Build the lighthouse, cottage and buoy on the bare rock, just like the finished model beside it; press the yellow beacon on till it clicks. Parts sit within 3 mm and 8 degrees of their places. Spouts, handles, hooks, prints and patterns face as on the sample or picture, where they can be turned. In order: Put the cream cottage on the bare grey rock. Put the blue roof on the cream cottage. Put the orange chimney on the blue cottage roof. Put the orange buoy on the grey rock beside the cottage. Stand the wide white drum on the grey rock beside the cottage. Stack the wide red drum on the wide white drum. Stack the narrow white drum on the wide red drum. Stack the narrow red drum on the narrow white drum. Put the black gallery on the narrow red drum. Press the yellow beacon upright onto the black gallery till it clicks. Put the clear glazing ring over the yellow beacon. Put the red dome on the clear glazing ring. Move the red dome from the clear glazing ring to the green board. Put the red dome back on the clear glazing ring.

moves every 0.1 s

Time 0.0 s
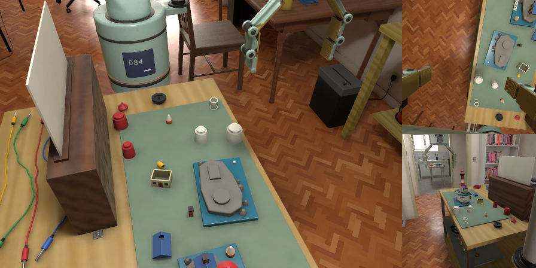C544 R550593403500600500404500473176e487448482

hold
R495503499
R488508497500501500500
R478515493500503500500
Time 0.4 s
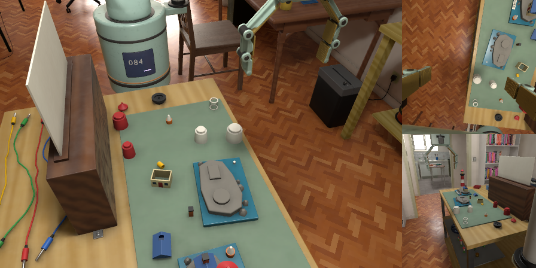C544 R547596402500600500403500474176e486448481

R469521490500506500460
R462526489500508500460
R459528488500509500460
R458528488500510500460
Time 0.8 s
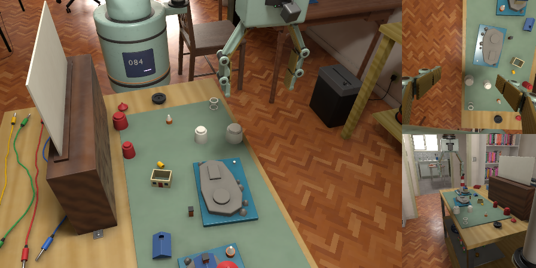C544 R531606397501600501401501486132e481449476

R457528487499510501460
R457528487499510501460
R458528488499510501462
R459527488500510501500
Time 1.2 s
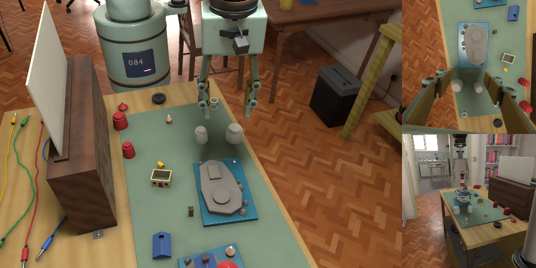C544 R513619392501600500400501501074e474452468

R461525489500509501500
R465523490499508501500
R471519491499506501500
R479514493
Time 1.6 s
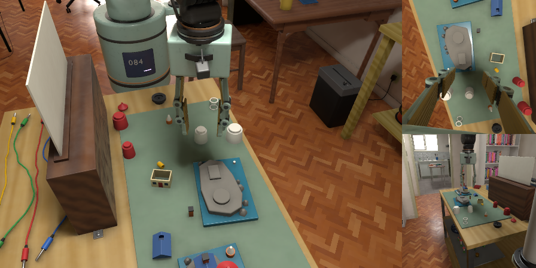C544 R500627388501600501401501511072e468455460

R484511495499501502500
R491506498
R496502499
hold
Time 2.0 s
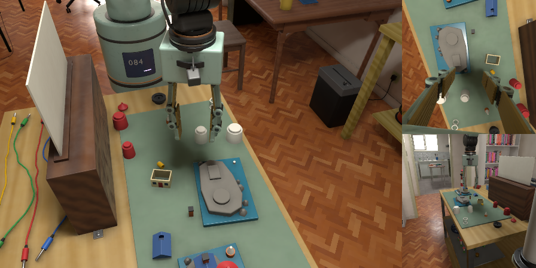C544 R495630386500600500401500511072e467456458

hold
R499501500500500500500
R493505498
R484511495
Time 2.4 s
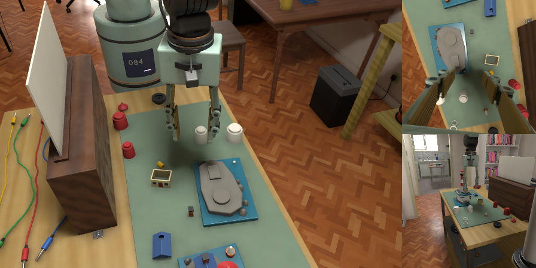C544 R494631386500600500401500511072e467456458

R473519491
R466525490
R463529489
R465531490
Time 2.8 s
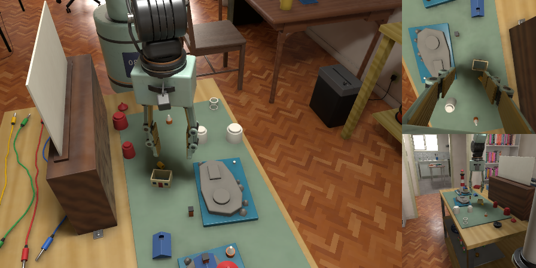C544 R480642382501600501401501511072e461462449

R472529492
R480527495
R489521497
R495516499
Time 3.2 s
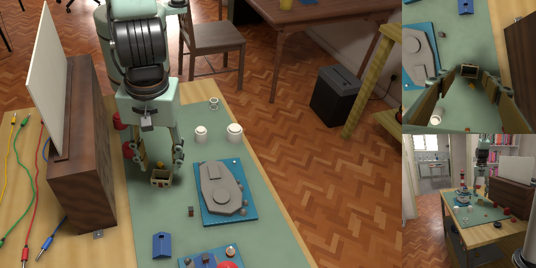C544 R472653379501600501401501511072e457468441

R500508499
R501503500
hold
hold
